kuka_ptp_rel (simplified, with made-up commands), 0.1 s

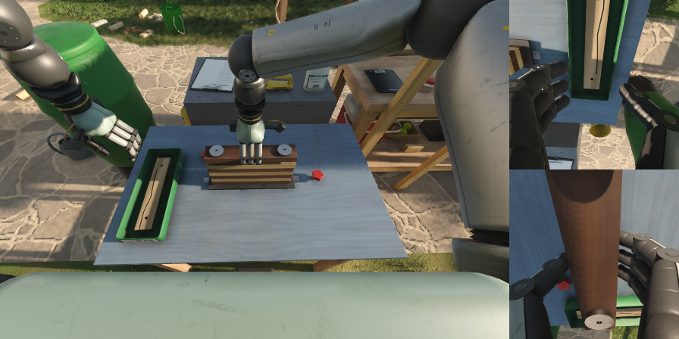R joints 113 5 -116 93 -65 21 -4, 516 14 175, 0 1 -100, -100 -2 0, 50, tips 0 -35 145, 23 32 147, 0 32 147, -23 32 147. L joints 137 61 -130 114 -84 19 48, 460 376 253, 0 0 -100, -3 100 0, 60, tips 0 40 145, 23 -38 147, 0 -38 147, -23 -37 147. Torso joints 762. Base. Head 0 56. Camera 127 2 656, 56 0 -83, 0 -100 0

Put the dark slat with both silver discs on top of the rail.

R: PTP_REL {A1 -0.49, A2 -0.10, A3 -0.24, A4 -0.14, A5 0.25, A6 -0.44, A7 -0.03}
R: GRIP(35.2)
R: SET_thumb({thumb_x 0.0, thumb_y -3.4, thumb_z 2.0})
R: SET_index({index_x 0.0, index_y 2.4, index_z 0.6})
R: SET_middle({middle_x 0.0, middle_y 2.4, middle_z 0.6})
R: SET_ring({ring_x 0.0, ring_y 2.4, ring_z 0.6})
L: GRIP(60.3)
